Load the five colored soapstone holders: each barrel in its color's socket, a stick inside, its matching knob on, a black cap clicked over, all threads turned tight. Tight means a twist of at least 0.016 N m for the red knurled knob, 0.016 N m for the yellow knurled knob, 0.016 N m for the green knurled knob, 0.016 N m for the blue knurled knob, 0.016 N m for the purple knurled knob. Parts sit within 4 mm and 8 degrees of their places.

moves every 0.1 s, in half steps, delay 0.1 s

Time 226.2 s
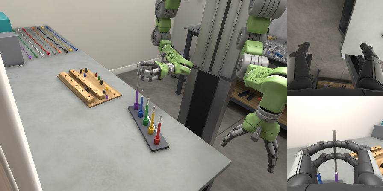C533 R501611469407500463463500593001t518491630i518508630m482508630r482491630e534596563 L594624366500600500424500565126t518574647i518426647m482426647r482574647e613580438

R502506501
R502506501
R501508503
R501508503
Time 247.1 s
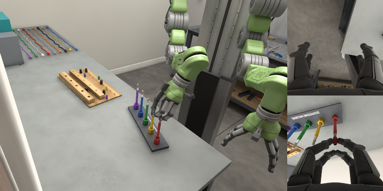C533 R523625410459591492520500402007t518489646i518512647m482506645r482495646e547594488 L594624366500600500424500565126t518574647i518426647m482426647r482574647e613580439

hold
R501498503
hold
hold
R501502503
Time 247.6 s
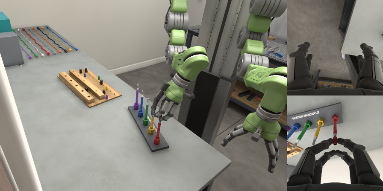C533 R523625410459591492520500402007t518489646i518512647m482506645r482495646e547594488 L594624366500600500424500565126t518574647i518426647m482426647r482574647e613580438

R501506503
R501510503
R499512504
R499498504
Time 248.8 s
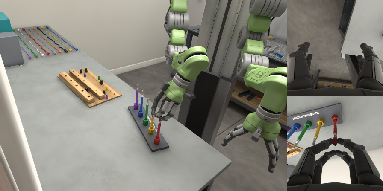C533 R523625410459591492520500402007t518489646i518512647m482506645r482495646e547594488 L594624366500600500424500565126t518574647i518426647m482426647r482574647e613580439

hold
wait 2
R502498504
R502500504
R502504504
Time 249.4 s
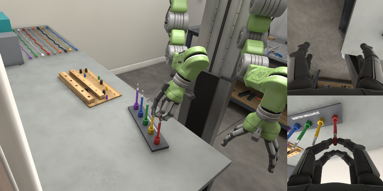C533 R523625410459591492520500402007t518489646i518512647m482506645r482495646e547594488 L594624366500600500424500565126t518574647i518426647m482426647r482574647e613580439

R501508503
R501510503
R499512504
R499508502
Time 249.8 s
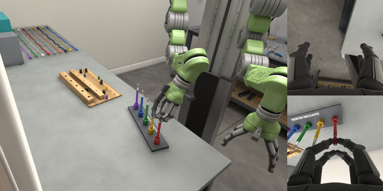C533 R524627410459591492520500402007t518489646i518512647m482506645r482495646e547594489 L594624366500600500424500565126t518574647i518426647m482426647r482574647e613580438

R501506503
hold
hold
hold
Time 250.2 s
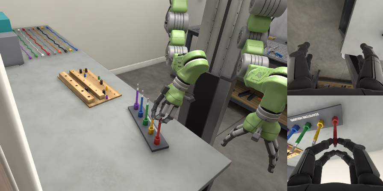C533 R524628410459591492520500402007t518489646i518512647m482506645r482495646e547595489 L594624366500600500424500565126t518574647i518426647m482426647r482574647e613580438

hold
R499500502
R499502502
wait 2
Rt500505498i500492497m500494497r500506497
R501498503t500501500i500499500m500499500r500501500
Rt500499500i500501500m500501500r500499500
Rt500498500i500501500m500502500r500498500
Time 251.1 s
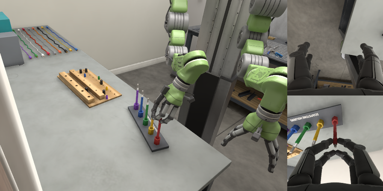C533 R524628410459591492520500402009t518488647i518513647m482507646r482494646e547595489 L594624366500600500424500565126t518574647i518426647m482426647r482574647e613580438

Ri500502500m500502500r500498500
Rt500497500i500502500m500503500r500497500
Rt500494499i500506499m500508500r500490500
Rt500495499i500504499m500508500r500490500
Rt500497500m500507501
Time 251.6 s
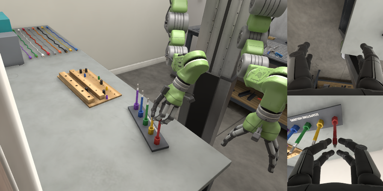C533 R524628410459591492520500402018t518483646i518517647m482513646r482488646e547595489 L594624366500600500424500565126t518574647i518426647m482426647r482574647e613580438

R499498502498496499500
R499500502501482496500
R497500501502462489500m500501500r500499500
R498500496507436486500
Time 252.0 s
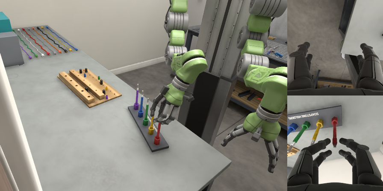C533 R524629409462592488530500405021t518481647i518519646m482518647r482482646e547595490 L594624366500600500424500565126t518574647i518426647m482426647r482574647e613580439

R501502496511414483500
R502502494513402485500
R506502492517394485500
R508504491521392490500
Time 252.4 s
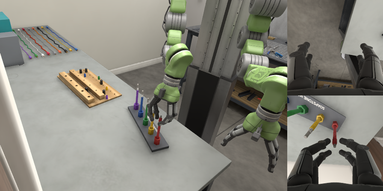C533 R525629408485597479582501443021t518481647i518519646m482518647r482482646e543596493 L594624366500600500424500565126t518574647i518426647m482426647r482574647e613580438

R511502495522394493500
R513502499523394499500
R516502501519392504500
R515502506515392506500
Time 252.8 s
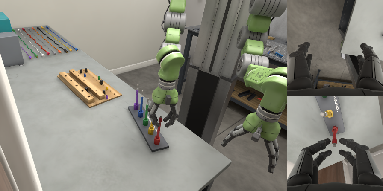C533 R528630406501600492598501521021t518481647i518519646m482518647r482482646e539591486 L594624366500600500424500565126t518574647i518426647m482426647r482574647e613580438

R514502512512392508500
R513498513505392506500
R510498517503392502500
R506500519502392501500
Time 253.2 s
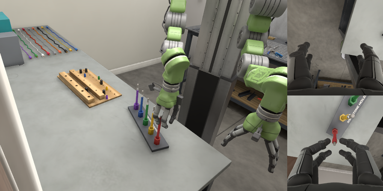C533 R531631408500600499552501586021t518481647i518519646m482518647r482482646e540587483 L594624366500600500424500565126t518574647i518426647m482426647r482574647e613580439

R501500520500392500500
R498498521500392500500
R495498518500392500500
R493500517500394500500
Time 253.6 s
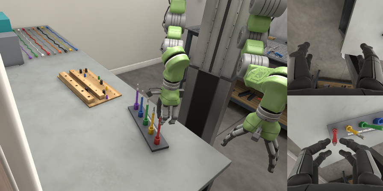C533 R531631412500600500473500596021t518481647i518519646m482518647r482482646e541586486 L594624366500600500424500565126t518574647i518426647m482426647r482574647e613580439

R491500516500394500500
R488498514500400500500
R488498511500410500500t500503500i500498500m500497500r500502500
R490498508500430500500t500505500i500496500m500495500r500504500
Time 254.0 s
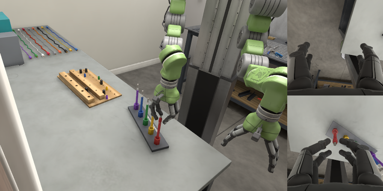C533 R529631414500600500414500550021t518481647i518519646m482518647r482482646e540584489 L594624366500600500424500565126t518574647i518426647m482426647r482574647e613580438

R492498504499454502500t500505500i500496500
R495498504500476500500t500505500i500496500m500495500r500504500
Ri500496500r500504500
R501500503500500500500i500498499m500497499r500502499
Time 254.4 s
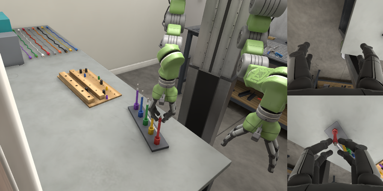C533 R527631415500600500402500522011t518487647i518515646m482513647r482486646e540583490 L594624366500600500424500565126t518574647i518426647m482426647r482574647e613580438

Rt500506497i500491496m500491496r500508497
Rt500511495i500484493m500485493r500514494
R501498503500504500500t500512494i500483493m500485493r500514493
R503498502500520500500t500512494i500482492m500488494r500512494
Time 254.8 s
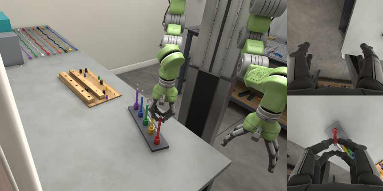C533 R527631415500600500403500523008t518489646i518513646m482505643r482493644e540583490 L594624366500600500424500565126t518574647i518426647m482426647r482574647e613580438

R506498502500542500500t500512495i500483493m500489495
R511498498499570502500r500511495
R512498493497594501500i500482493
R511498491498608499500
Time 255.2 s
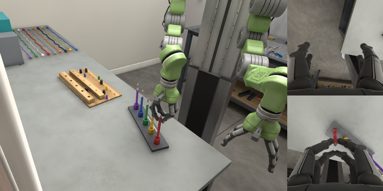C533 R529631414499600500420500559007t518489646i518513646m482505643r482493643e540584489 L594624366500600500424500565126t518574647i518426647m482426647r482574647e613580438

R510498490498614499500i500484493m500490495
R506498487500616500500t500511495i500485494m500491496r500509496
R502498487500616500500t500510495i500486494m500492496
R499498484498616499500t500510496i500487495m500493497r500508497
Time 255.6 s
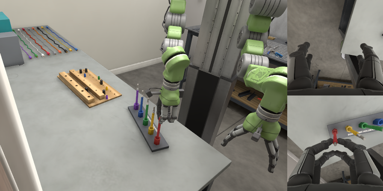C533 R531631411499600500492500600007t518489646i518512646m482505643r482493644e541586486 L594624366500600500424500565126t518574647i518426647m482426647r482574647e613580438

R496498485498618499500t500509496r500507497
R491498489500618500500
R487498491500618500500i500488495
R486498493498616499500m500494497r500507497
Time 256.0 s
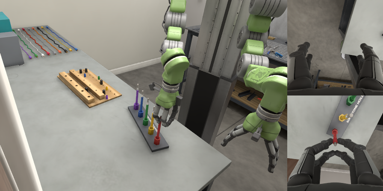C533 R530631407500600500573500569008t518489646i518512646m482505644r482493644e540586482 L594624366500600500424500565126t518574647i518426647m482426647r482574647e613580439

R483498496497618501500
R482498502500618500500
R482498505500616500500r500506497
R483498508500616500500
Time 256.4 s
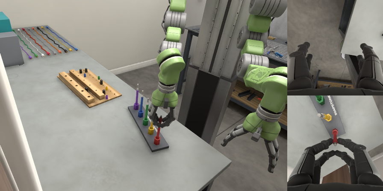C533 R526631406500600500599500487008t518489646i518512646m482505644r482493644e538587481 L594624366500600500424500565126t518574647i518426647m482426647r482574647e613580439

R485498511498616499500m500494498r500506498
R487498515498616499500
R489498519500618500500
R494498520500618500500
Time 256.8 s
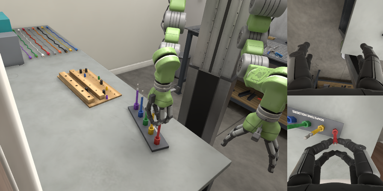C533 R523631408500600500553500415008t518489646i518512646m482505644r482493644e537589482 L594624366500600500424500565126t518574647i518426647m482426647r482574647e613580439

R496498519500616500500t500508497i500489496
R499498519500610500500
R502498518500598500500t500506498i500492497m500497498r500504498
R504498515500574500500t500502499i500497499m500499499r500501499
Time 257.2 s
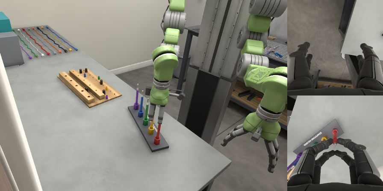C533 R522631412500600500471500404008t518489646i518513646m482505644r482493644e537591484 L594624366500600500424500565126t518574647i518426647m482426647r482574647e613580439

R505500511500550500500t500500499i500501500m500501500r500499500
R501500506500526500500t500499500i500501500m500501500r500499500
Rt500498500i500502500m500502500r500498500
Rt500498500i500502500m500502500r500497500
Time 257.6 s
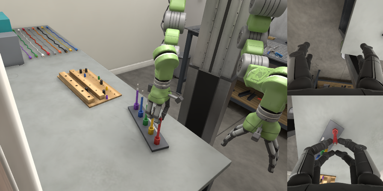C533 R523631413500600500443500418011t518487646i518514647m482506644r482492644e537592485 L594624366500600500424500565126t518574647i518426647m482426647r482574647e613580439

Rt500496500i500504500m500504500r500496500
Ri500503500m500507501r500495501
Ri500501500m500507502r500495502
R501498503500496500500m500507502r500495502
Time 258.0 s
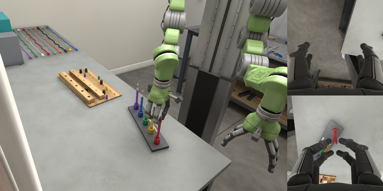C533 R523631413500600500442500418018t518483647i518518647m482511645r482487645e537592485 L594624366500600500424500565126t518574647i518426647m482426647r482574647e613580439

R499498502500480500500
R497498498500458500500
R496498492500430500500i500501500
R496498488500406500500t500499500m500501500r500499500
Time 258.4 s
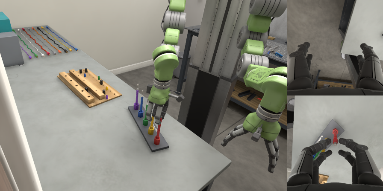C533 R522631412500600500463500407018t518483647i518517646m482517646r482483646e537592485 L594624366500600500424500565126t518574647i518426647m482426647r482574647e613580439

R499498487500392500500
R502498487500386500500
R506498487500384500500
R511498488498384499500
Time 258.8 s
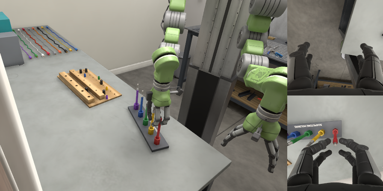C533 R522631409500600500532500405020t518482647i518518647m482517646r482483646e537589482 L594624366500600500424500565126t518574647i518426647m482426647r482574647e613580439

R514498490500384500500
R515498496500384500500
R516498499500382500500
R518500502500382500500
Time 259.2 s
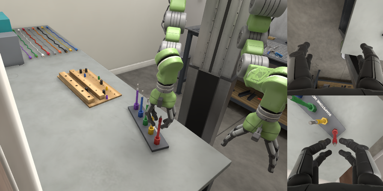C533 R525631406500600500597500475020t518482647i518518647m482517646r482483646e538587480 L594624366500600500424500565126t518574647i518426647m482426647r482574647e613580439

R518498505500384500500
R518498510500384500500
R514498512500384500500
R511498515500382500500
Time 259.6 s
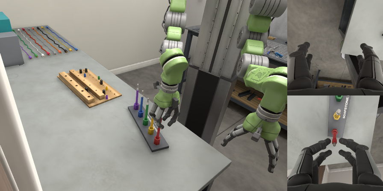C533 R529631407500600500580500560020t518482647i518518647m482517646r482483646e539586481 L594624366500600500424500565126t518574647i518426647m482426647r482574647e613580439

R509498518500382500500e503504517
R505498521500382500500e503506517
R503498521500384500500
R498500521500384500500
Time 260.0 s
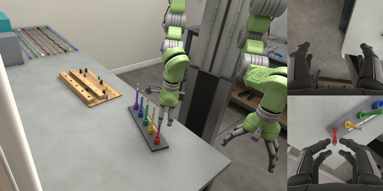C533 R531631410500600500504500600020t518482647i518518647m482517646r482483646e541587485 L594624366500600500424500565126t518574647i518426647m482426647r482574647e613580439

R494500520500384500500
R490498518500384500500
R489498517500390500500
R487500513500402500500t500503500i500497500m500498500r500502500
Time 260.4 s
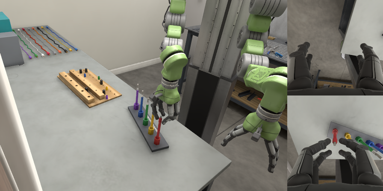C533 R530631414500600500426500567020t518482647i518518647m482517646r482483646e540585489 L594624366500600500424500565126t518574647i518426647m482426647r482574647e613580439

R490500508500426500500t500505500i500495500m500496500r500505500
R494498505500450500500t500505500
R495498504500474500500t500505500i500495500m500496500r500505500
Rt500502499i500497499r500502499
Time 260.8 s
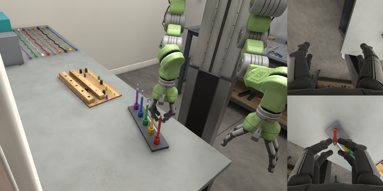C533 R528631415500600500403500524011t518487647i518514647m482514646r482487647e540584490 L594624366500600500424500565126t518574647i518426647m482426647r482574647e613580438

Rt500506497i500490496m500491496r500509496
Rt500511495i500483492m500485493r500515493
Rt500513494i500482491m500484492r500516492
R501498503500504500500t500513494i500482491r500512494
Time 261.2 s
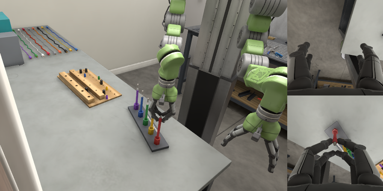C533 R527631415500600500403500523008t518488646i518512646m482506643r482494643e540583490 L594624366500600500424500565126t518574647i518426647m482426647r482574647e613580439

R503498502500520500500i500482492m500488495
R506500502499540502500
R511498498499570502500
R513498495500594500500
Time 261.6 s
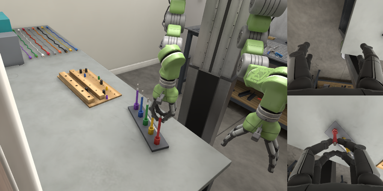C533 R528631415500600499410500544007t518489646i518512646m482506643r482495643e540584490 L594624366500600500424500565126t518574647i518426647m482426647r482574647e613580439

R511498491498608499500
R508498488498614499500
R505498486500616500500
R503498485500618500500
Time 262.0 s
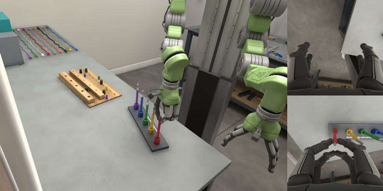C533 R531631412500600499460500592007t518489646i518512646m482506643r482495643e541586487 L594624366500600500424500565126t518574647i518426647m482426647r482574647e613580439

R499498484498618499500
R495498487498616499500
R491498489500616500500
R488498489500618500500
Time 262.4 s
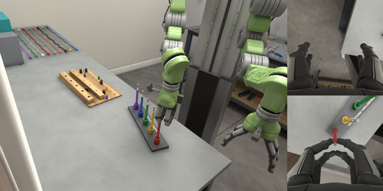C533 R530631408500600500555500583007t518489646i518512646m482506643r482495643e540587483 L594624366500600500424500565126t518574647i518426647m482426647r482574647e613580439

R486498493500618500500
R482498498500618500500
R482498502497618501500
R482498505497616501500
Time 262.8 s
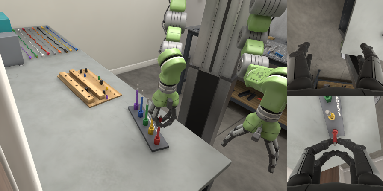C533 R527631406500600500600500509007t518489646i518512646m482506643r482495643e539587480 L594624366500600500424500565126t518574647i518426647m482426647r482574647e613580439

R483498508500616500500
R485498511500618500500
R487498515500618500500
R490498518498616499500
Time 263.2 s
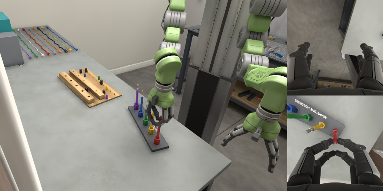C533 R523631407499600500570500429007t518489646i518512646m482506643r482495643e537588481 L594624366500600500424500565126t518574647i518426647m482426647r482574647e613580439

R494498520498616499500
R495498521500616500500
R501498520500610500500
R503498517500598500500t500510496i500486494m500491496r500509496
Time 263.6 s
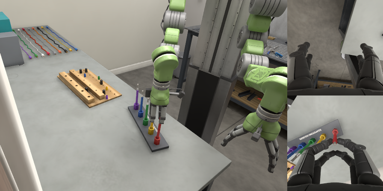C533 R522631411500600500490500400007t518489646i518512646m482506643r482495643e537591484 L594624366500600500424500565126t518574647i518426647m482426647r482574647e613580439

R504500512500576500500t500503499i500495499m500497499r500503499
R503498509500550500500t500499500i500501500m500501500r500499500
R503498507500524500500t500499500i500501500m500501500r500499500
Rt500498500i500502500m500502500r500498500
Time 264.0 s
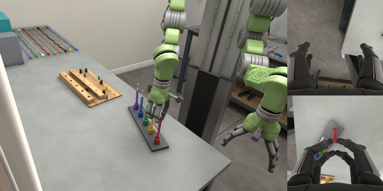C533 R523631413499600500444500417010t518487646i518513646m482507644r482493644e537592485 L594624366500600500424500565126t518574647i518426647m482426647r482574647e613580439

Rt500498500i500502500m500502500r500498500
Rt500497500i500502500m500503500r500498500
Rt500498500m500505501r500496501
Rt500498500i500502500m500506502r500494502
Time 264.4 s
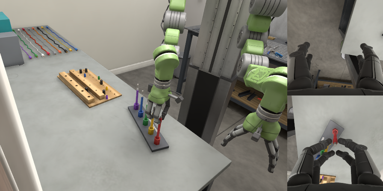C533 R523631413500600500443500418014t518485646i518515646m482509644r482491644e537592485 L594624366500600500424500565126t518574647i518426647m482426647r482574647e613580439

Rm500506502r500493502
R498498503500498500500m500505501
R497498501500482500500t500499500i500501500m500503501r500496501
R497498498500458500500m500502501
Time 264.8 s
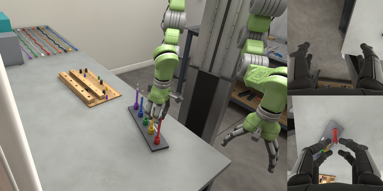C533 R523631413499600500445500417018t518483646i518517646m482516646r482485646e537592485 L594624366500600500424500565126t518574647i518426647m482426647r482574647e613580439

R497498493500430500500
R496498488500406500500m500501500
R497498486500392500500
R502498487500386500500
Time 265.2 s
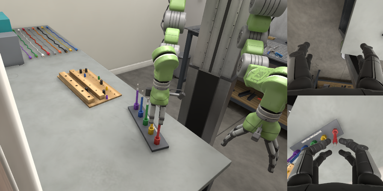C533 R522631411500600500490500401019t518482646i518517646m482517647r482483646e537591483 L594624366500600500424500565126t518574647i518426647m482426647r482574647e613580439

R506498487500384500500
R511498488500384500500
R514498490500382500500
R516498494500382500500
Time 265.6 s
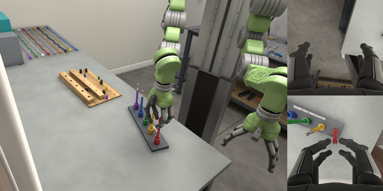C533 R524631407500600500577500436019t518482646i518517646m482518646r482483646e537588481 L594624366500600500424500565126t518574647i518426647m482426647r482574647e613580439

R517498500500384500500
R518498502500384500500
R518500505500382500500
R516500509500382500500
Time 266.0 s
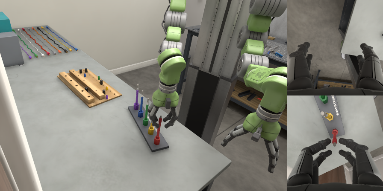C533 R527631406500600500600500508019t518482646i518517646m482518646r482483646e539587481 L594624366500600500424500565126t518574647i518426647m482426647r482574647e613580439

R513498513500384500500
R512498518500384500500
R509498518500384500500
R506498519500384500500
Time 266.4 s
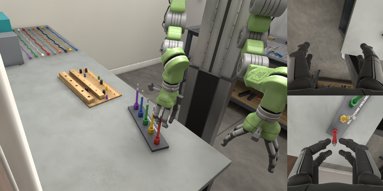C533 R530631409500600500547500588019t518482646i518517646m482518646r482483646e540586483 L594624366500600500424500565126t518574647i518426647m482426647r482574647e613580439

R503498521500382500500
R498500521500382500500e500502514
R494500520500382500500
R490498518500384500500
